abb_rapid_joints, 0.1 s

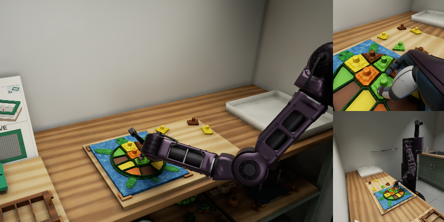R joints 31 -2 43 72 -67 -75 124, 440 -484 58, 36 -49 -79, -83 -56 -3, 17, tips 13 19 104, 13 62 105, 6 36 61, -9 34 55, -18 34 47. Torso joints 768. Base. Camera 684 374 679, -31 -84 -45, -94 33 4
MoveAbsJ [30.6,-1.6,43.3,72.2,-67.4,-75.1,124.0], vmax, fine, tool0;
g_MoveTo 17.2;
Set_thumb [12.8,19.3,104.4];
Set_index [12.7,62.2,105.3];
Set_middle [5.5,36.0,60.6];
Set_ring [-8.6,33.5,54.6];
Set_little [-18.5,33.9,47.3];
Set_torso [768.2];
Set_base [0.0,0.0,0.0];

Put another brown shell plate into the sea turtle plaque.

MoveAbsJ [30.6,-1.8,43.6,75.1,-67.1,-76.3,121.7], vmax, fine, tool0;
g_MoveTo 16.0;
Set_thumb [12.6,19.5,104.4];
Set_index [12.8,59.5,105.3];
Set_middle [5.5,36.5,61.8];
Set_ring [-8.7,33.6,55.1];
Set_little [-18.5,33.9,48.0];
Set_base [0.0,-0.1,0.0];
